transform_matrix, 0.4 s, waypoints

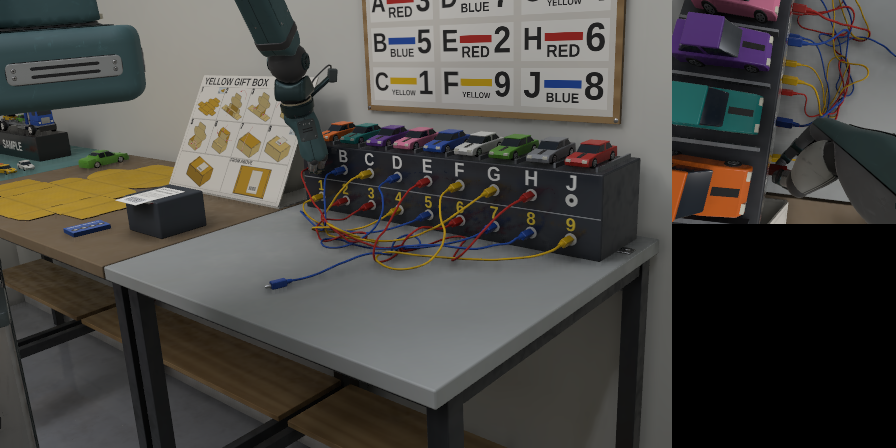R 569 446 102, 29 71 -64, -6 -66 -75, 0, tips 12 40 123, 16 59 127, 7 45 63. Base. Camera -28 -909 407, 41 87 -28, 89 -44 -7
matrix: 0.954 -0.062 0.292 0.569 -0.259 -0.659 0.706 0.446 0.148 -0.750 -0.645 0.102; gripper: 0.000; thumb: 0.012 0.040 0.123; index: 0.016 0.059 0.127; middle: 0.007 0.045 0.063
base: 0.000 0.000 0.000

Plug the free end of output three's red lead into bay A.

matrix: 0.954 -0.061 0.294 0.567 -0.260 -0.658 0.707 0.446 0.150 -0.751 -0.643 0.100; thumb: 0.022 0.063 0.112; index: 0.022 0.027 0.112
